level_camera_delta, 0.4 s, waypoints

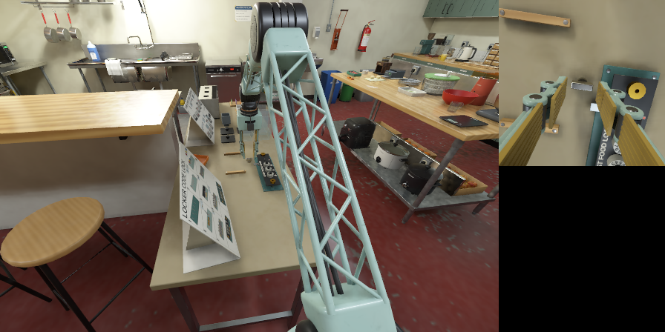R -1 619 974, 0 100 0, 99 0 14, 48. Base. Head -31 36. Camera 680, 0 59 81, 100 0 0

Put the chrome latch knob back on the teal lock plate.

R500522500500500500500 B500500500
